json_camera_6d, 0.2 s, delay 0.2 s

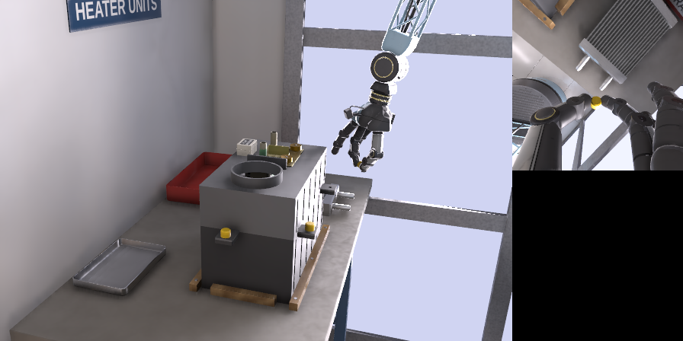R 300 -26 1546, -22 91 34, -36 -40 84, 14, tips 0 -23 175, 30 94 176, 0 15 177, -30 94 176. Base. Camera 651, 2 -94 -35
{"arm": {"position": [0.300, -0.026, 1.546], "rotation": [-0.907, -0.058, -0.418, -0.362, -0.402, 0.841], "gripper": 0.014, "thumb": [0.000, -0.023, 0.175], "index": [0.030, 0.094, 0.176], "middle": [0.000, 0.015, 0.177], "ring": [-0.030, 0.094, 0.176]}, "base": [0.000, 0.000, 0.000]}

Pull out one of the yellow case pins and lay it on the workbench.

{"arm": {"position": [0.297, -0.011, 1.648], "rotation": [-0.813, 0.302, -0.498, -0.581, -0.358, 0.731], "gripper": 0.000, "thumb": [0.000, -0.013, 0.172], "index": [0.030, 0.093, 0.177], "middle": [0.000, 0.000, 0.172], "ring": [-0.030, 0.094, 0.176]}, "base": [0.000, 0.000, 0.000]}
